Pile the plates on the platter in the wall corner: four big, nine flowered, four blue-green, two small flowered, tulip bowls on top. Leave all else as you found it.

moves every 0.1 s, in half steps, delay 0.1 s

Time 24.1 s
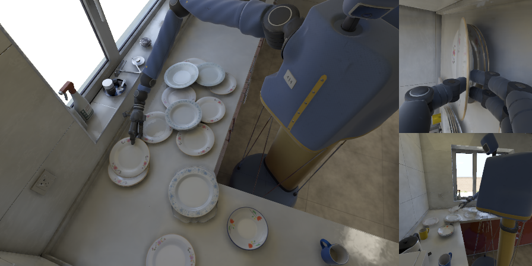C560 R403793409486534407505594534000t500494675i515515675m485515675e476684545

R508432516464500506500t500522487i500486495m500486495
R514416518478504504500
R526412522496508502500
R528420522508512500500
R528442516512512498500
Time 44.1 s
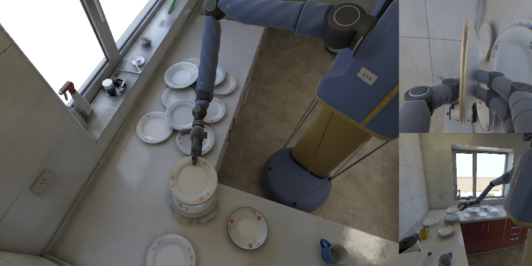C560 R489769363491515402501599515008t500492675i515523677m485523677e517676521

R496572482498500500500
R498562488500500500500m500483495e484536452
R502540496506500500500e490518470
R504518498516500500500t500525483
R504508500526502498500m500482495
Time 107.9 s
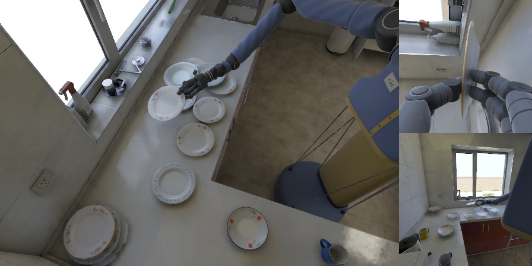C560 R468767469415515450513599508000t500493675i515516676m485516676e619693563

B501499502
B506495508
B514489518
B522483527
B529478535
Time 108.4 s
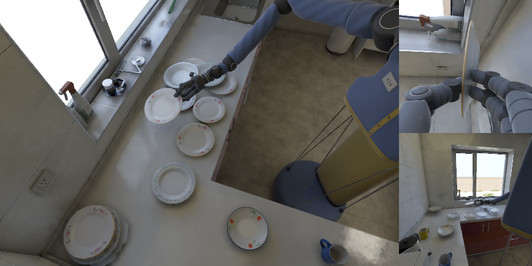C560 R462766462417514447512599508000t500493675i515516676m485516676e611693562

B535473543
B540469551
B546466557
B549464561
Rt500524485 B552462563
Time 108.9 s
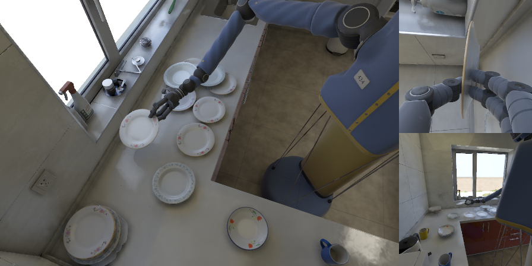C560 R428767426428514432510599510000t500493675i515516676m485516676e561694552

B554461566
R502494500 B554461566
B552462565
B550463562
B547465558
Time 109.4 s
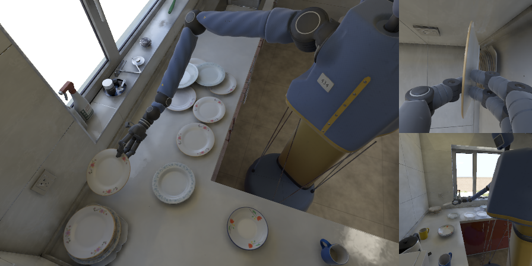C560 R394767363448514415507599512000t500494675i515516676m485516676e483693517

B543468552
B537472546
B531477539
B524481531
B517486522
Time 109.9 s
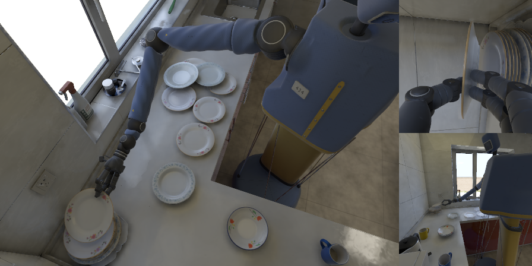C560 R382767324462514409506599513000t500494675i515516676m485516676e449693492

B510493512
hold
hold
Rt500524484i500485495m500485495
hold
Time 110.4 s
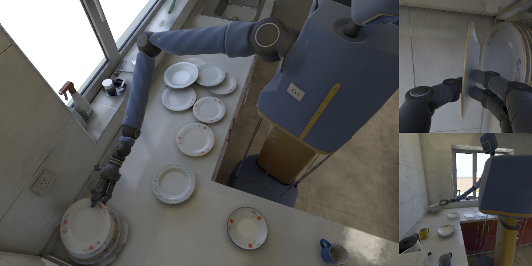C560 R381766316465514407505599513000t500494675i515516676m485516676e440693484

hold
R490516486
R484532476498502502500
R490540478500502500500
R496538490504502498500
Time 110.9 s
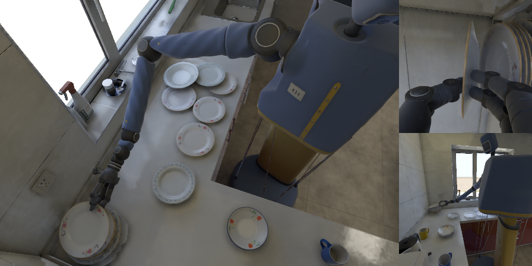C560 R378772313464514408505599513000t500494675i515516677m485516676e439696480

R502526498514500494500
R502512500524500492500
R502504500530502490500
R504504498532500486500
R504502498534500486500
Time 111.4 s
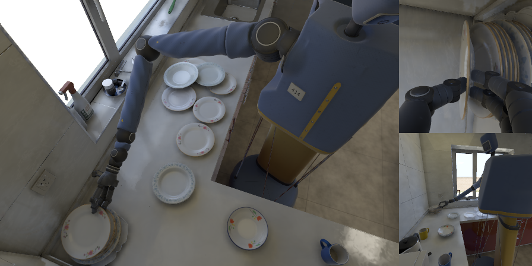C560 R377779312465534413512594532000t500495673i515516677m485516677e438693478

R502502498536500486500
R502502498536500486500
R502504498536500486500e478464452
R502504498536500486500t500521488i500484494m500484494
R500502496534500488500
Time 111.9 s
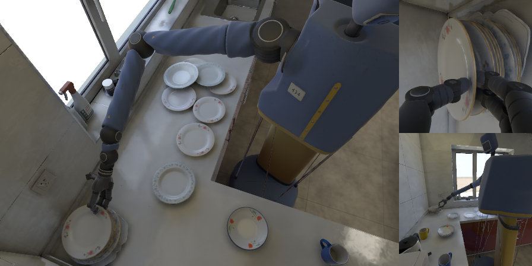C560 R377782312473567431525575562000t500497672i515517677m485517677e432681469

R502502496528500490500
R502500496520500492500t500519488i500482492m500482492
R502498500512500496500
hold
hold
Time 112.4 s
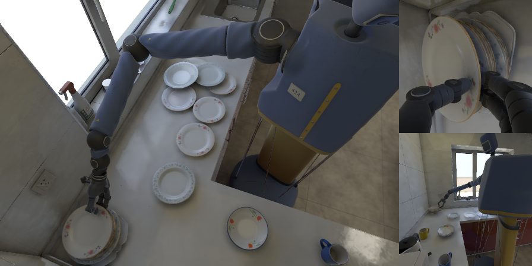C560 R377783312477578442528563572000t500498672i515518678m485518678e430679461

hold
R502496494518500492500t500509495i500490496m500490496
R500494488532500486500t500499500i500499500m500499500
R500494484538500486500t500498500i500501500m500501500
R500494488538500486500t500497500i500501499m500502499
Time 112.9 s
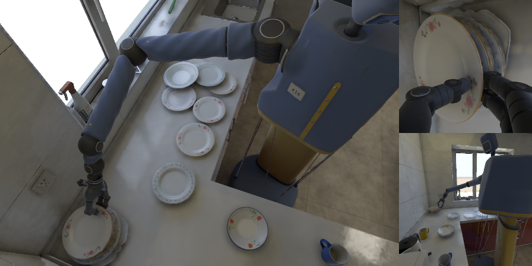C560 R377784311483588456532547582001t500497672i515520679m485521679e427675447

R500494490538500486500t500496501i500502499m500502499
R500496492540502486500t500485503i500506499m500506499
R504498500540502486500t500473504i500515499m500514499
R510502510538500486500t500461503i500523498m500523498
R512500520528500490500i500524499m500523499
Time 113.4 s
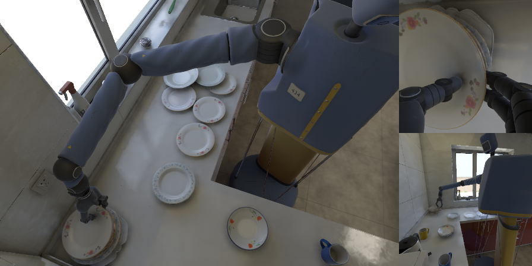C560 R377784311496599488536513592039t500470676i515531677m485532677e428670416

R514498524t500488500i500522499m500521499
R508480522498500502500t500501500i500505500m500503500
R506460514488500506500i500493501m500492501
R506460506486500506500t500503501i500489502m500489502
R506474502490500504500i500491501m500492501
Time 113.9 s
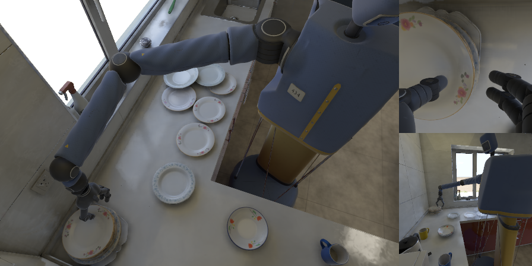C560 R378780315495599487536514592063t500459676i515545677m485545677e427668421

R504486498494500502500
hold
hold
hold
hold
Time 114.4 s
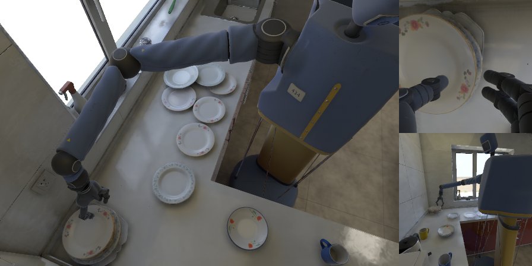C560 R378778315494598484536517592056t500460677i515539678m485539678e426667427

hold
R524500506496500502500t500509500i500492500m500491500
R548504512488498504500t500512500i500488500m500488500
R578508524480498508500t500512500i500488500m500488500
R604510530474498510500t500511500i500488500m500488500
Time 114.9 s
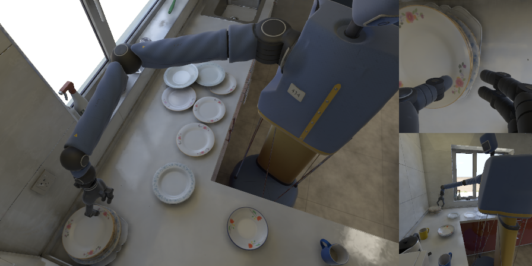C560 R387779317490597476535525590036t500471677i515529678m485529678e426669440

R622512534470496512500t500506500i500495500m500495500e514522636
R626514532468496510500t500504500i500495500m500495500
R626514530466496510500t500503499m500498499
R622516530468496510500t500507498i500495499m500494499
R598512526474496506500t500502500i500499500m500499500
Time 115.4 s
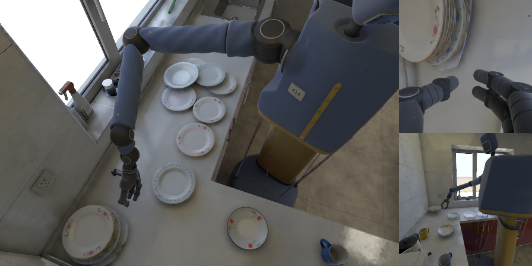C560 R416783325482586453529550582021t500478676i515522678m485522678e430674467

R566506518480496504500t500499500i500499500m500499500
R534502508t500497501
R514500502
hold
hold
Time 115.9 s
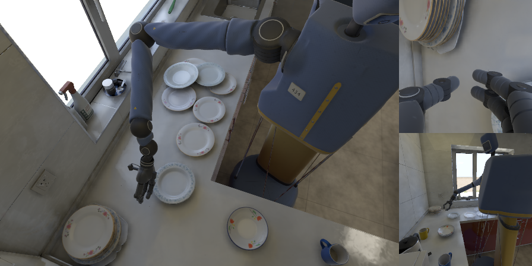C560 R428784328480580444526560576019t500478676i515520678m485520678e434677480

hold
hold
hold
R502498498
hold
hold
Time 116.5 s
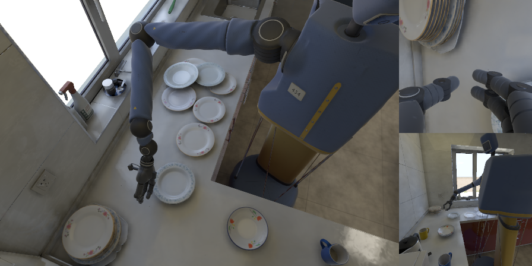C560 R428784327481580443526560576019t500478677i515520678m485520678e434677480

hold
R504496500 B499501499
B495505494
B489512486
B483518477
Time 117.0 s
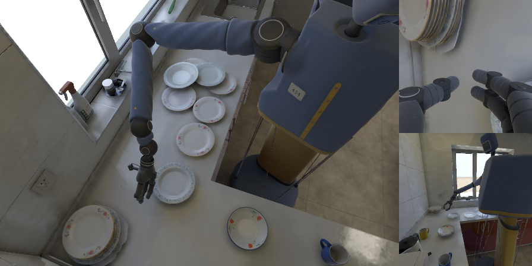C560 R429785330480580444527560576019t500478677i515520678m485520678e439677484

B478525469
B473531462
B468536455
B463541449
B460546445
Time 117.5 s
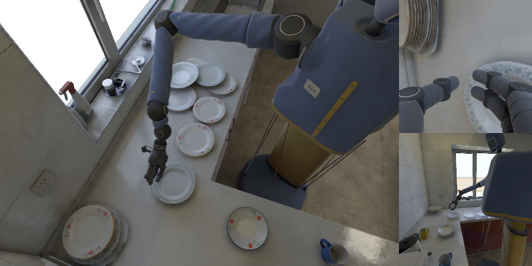C560 R440784353473580446536560572019t500478677i515520678m485520678e466677503

B458549441
B456551437
B455552436
B454553435
B455553436
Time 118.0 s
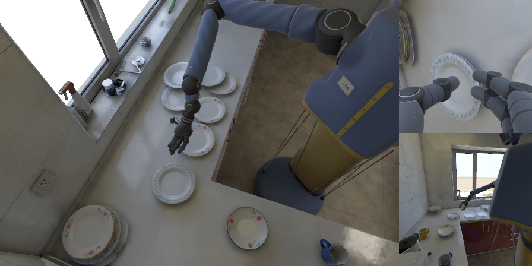C560 R470784396461580455552560561019t500478677i515520678m485520678e539677537

B456552437
B458549440
B460546444
B463542449
B467537454
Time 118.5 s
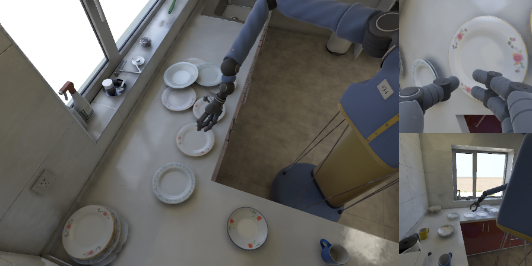C560 R502784425452580464564560549019t500478677i515520678m485520678e592678548

B472532461
B477526468
B482520475
B488513484
B494506492
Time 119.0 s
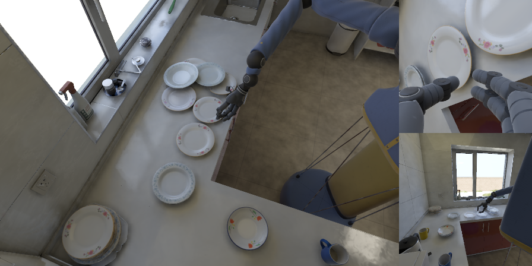C560 R527784440448580470570560539019t500478677i515520678m485520678e633678550

hold
hold
hold
hold
R500516492
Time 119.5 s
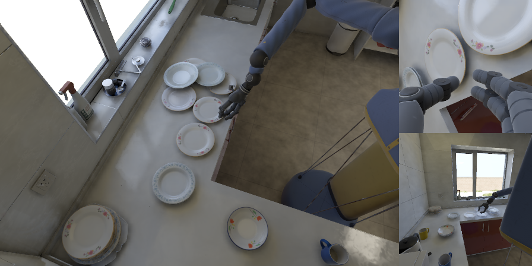C560 R529785442448580471570560538019t500478677i515520678m485520678e637677550

R494542488
R486570486
R482584486500500502500
R486572488
R486548490
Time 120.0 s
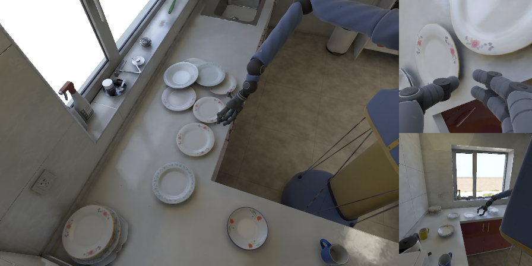C560 R526801439448580471570560539019t500478677i515520678m485520678e632687545

R462528476e462522468
R432518458e438522450
R410508446
R408500446
R424496456
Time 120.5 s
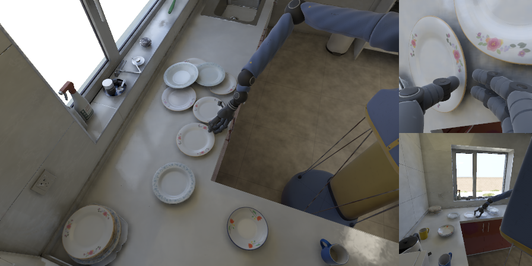C560 R509808430447580471570560539020t500478677i515521678m485521678e617693532

R446494468
R466494480
R480494486
R492494492m500499500
hold
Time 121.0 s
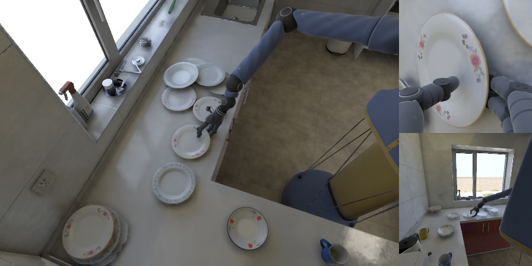C560 R498808423447580471570560539020t500478677i515521678m485521678e610694525

hold
hold
Rt500504500m500499500
Rt500505500
Rt500505500
Rt500505500
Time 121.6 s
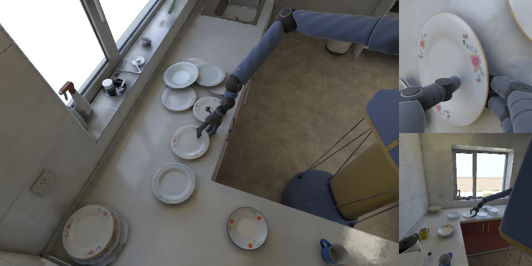C560 R497808423447580471570560539016t500483677i515521678m485521678e610694525

Rt500505500i500499500
Rt500505500
Rt500505500
Rt500505500
Rt500505498i500494498m500494498
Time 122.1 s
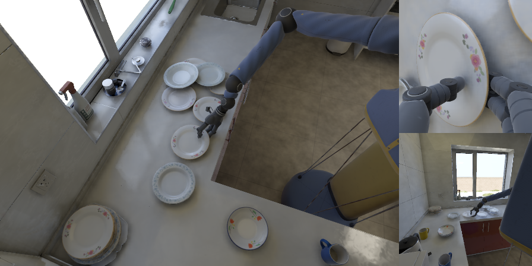C560 R497808423447580471570560539009t500490677i515522679m485522679e610694525

Rt500512493i500487495m500487495
Rt500520488i500480492m500480492
Rt500520487i500480492m500481492
Rt500520488m500481492
R504496500m500482493
R506498500
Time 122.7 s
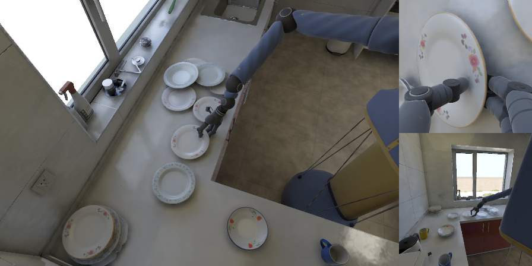C560 R497808423447580471570561538000t500495674i515517677m485517677e610695525

R508498502
R508496502500500502500
R508490500494498512500
R508486500486498524500
R510480504482500534500
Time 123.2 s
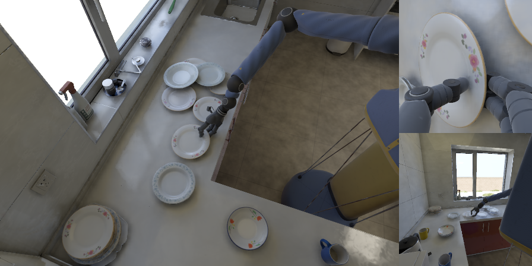C560 R498807424444577469567564538000t500495674i515517677m485516677e613695527

R510476504480500538500
R512472504478500540500e552532526
R512472504476500542500e546536518
R512470504476498544500
R514468504478498542500
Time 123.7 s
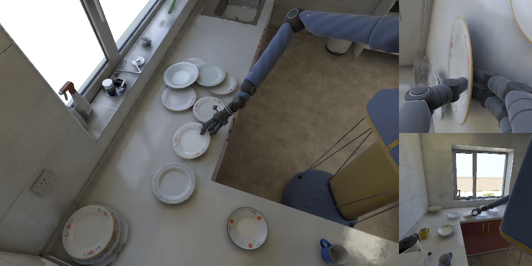C560 R500801424422545457539589522000t500493674i515515676m485515676e628705535

R516454506480500538500t500522487i500484494
R514440508482500532500
R510428520488500524500
R506426538492500516500
R496436564
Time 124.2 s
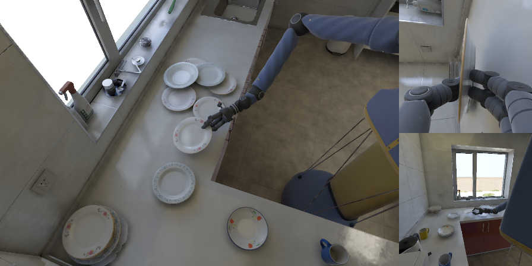C560 R503786429414517452515599509000t500492675i515515676m485514676e636707540

R488454586t500524486m500485495e524460532
R482462600498500504500e524458532
R482464602
R484464602
R486462602
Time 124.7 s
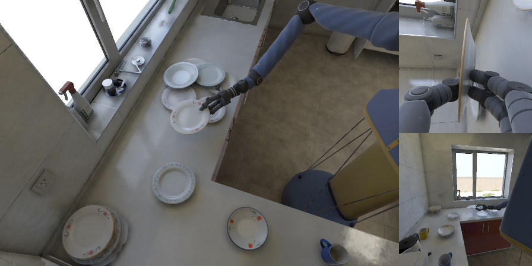C560 R499775453414515452512599507000t500492675i515515676m485514676e644695549

R490464604
R490462604
R492466602498500504500e522470518
R494468594
R494472574
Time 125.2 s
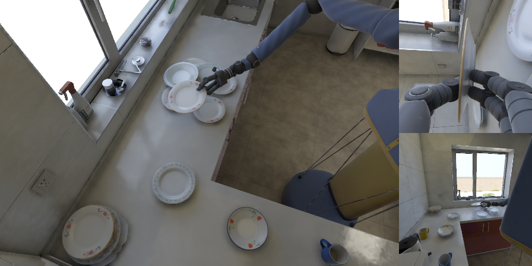C560 R496768479414514452512599507000t500492675i515515676m485514676e651687555

R498480548t500525485i500485495m500486495
R500488522
hold
R502494496
hold
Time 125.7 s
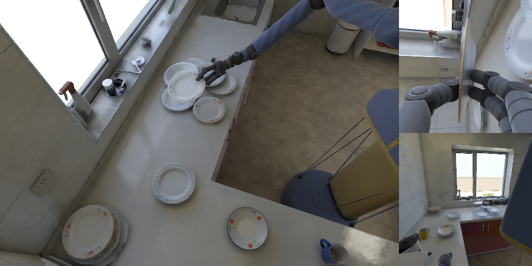C560 R494765491414514451512599507000t500492676i515515676m485515676e654684557

hold
hold
R504494500
hold
R504494500
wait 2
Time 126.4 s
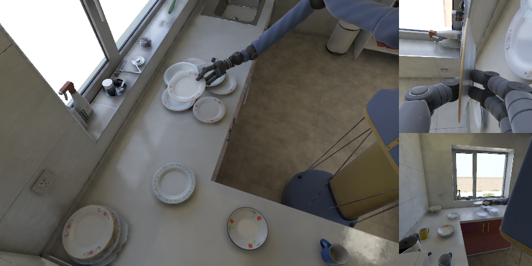C560 R495765492414514452512599507000t500492675i515515676m485515676e654684557

hold
B501499501
B503496505
Rt500525484i500486495 B507492511
B512488518
B516483523
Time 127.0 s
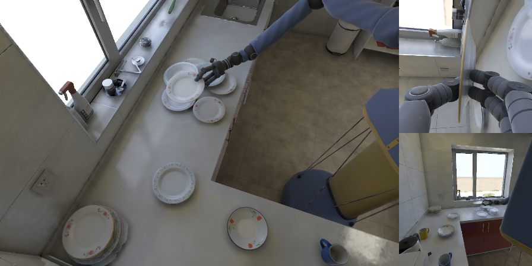C560 R492764489414513450511599507000t500492675i515515676m485515676e650684557

B519479529
B523476534
B527472539
B529469544
B532467548
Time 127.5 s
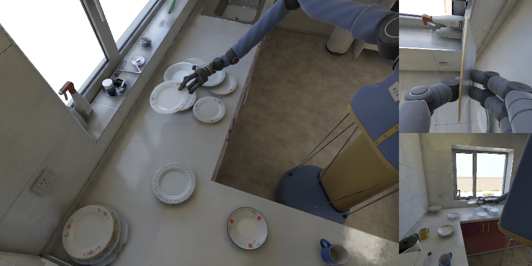C560 R463764469422514439510599509000t500492675i515515676m485515676e606684557

B535465551
B537463554
B538461557
B539460558
Rt500526483 B540460558
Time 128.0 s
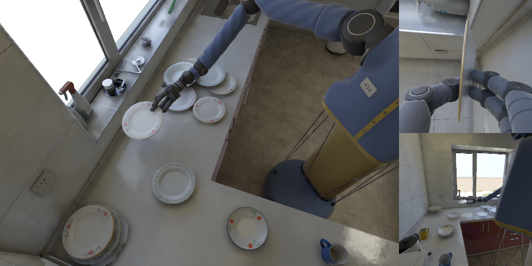C560 R427765431436514425509599511000t500492675i515515676m485515676e548684545

B541460558
B540460558
B539460558
B537462555
B536464553
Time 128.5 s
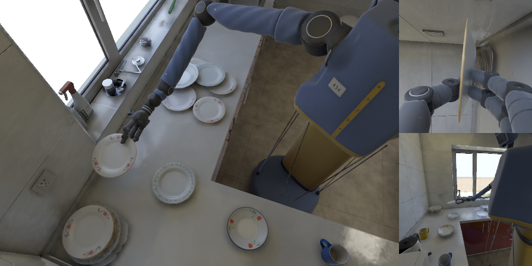C560 R397765382454514412506599512000t500492675i515515676m485515676e491684521

B534466550
B531468546
B528470542
B525474537
B522477532
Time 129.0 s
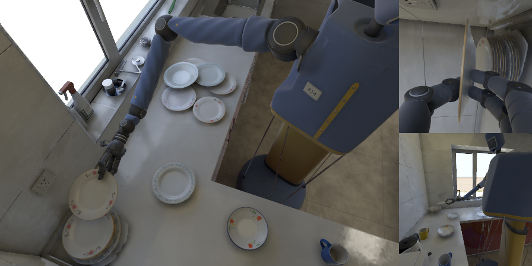C560 R381765339470514406504599513000t500492675i515515676m485515676e451684494

B518481527
B514485521
B510490515
B506494509
Rt500527483i500487496m500487496
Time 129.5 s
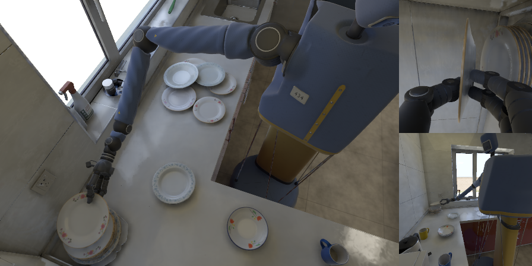C560 R376765319477514404503599513000t500492675i515515676m485515676e437683481

hold
hold
hold
hold
R498518492
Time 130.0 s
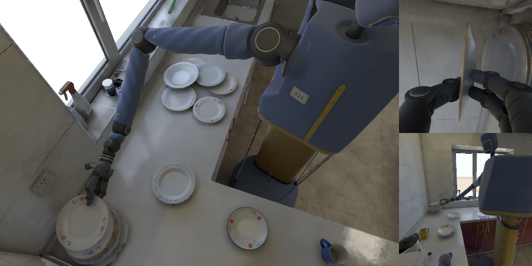C560 R376764318478514403502599513000t500493675i515515676m485515676e436684479

R498538484498502500500
R500554482
R498552486502502500500
R500538492512502496500
R502516496520502494500
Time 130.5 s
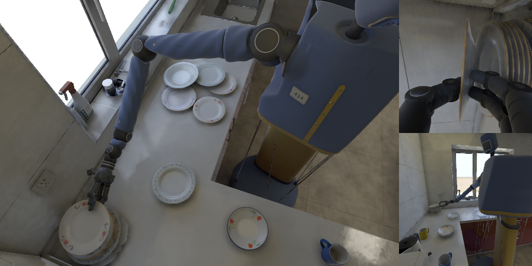C560 R375776314477515404503599515000t500493675i515516676m485515677e435691473

R504504500530500494500
R504500500536500492500
R502498498536500490500
R502500496538500490500
R502500498538500490500
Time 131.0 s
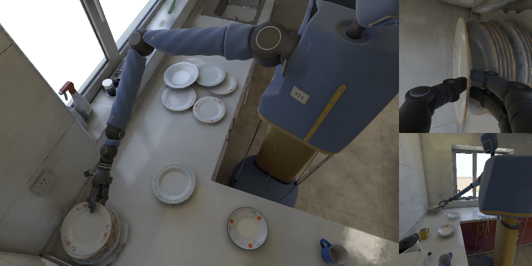C560 R375779313479545413511589544000t500494675i515515677m485515677e432680473

R502498498538500490500m500485494e482470460
R502498496538500492500
R502494492536500492500
R502492494530500492500t500522485i500484494m500483493
R502492494522500494500
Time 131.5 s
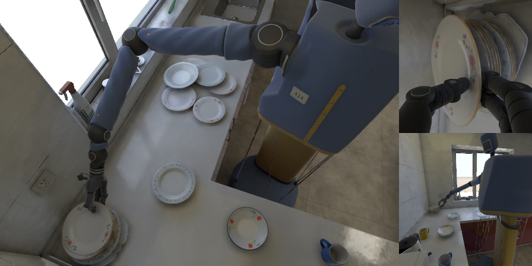C560 R375781313484573434518568571000t500496673i515517678m485517678e429673463

R502492498512500498500
hold
hold
hold
R504496488518500496500t500515491i500486495m500486495
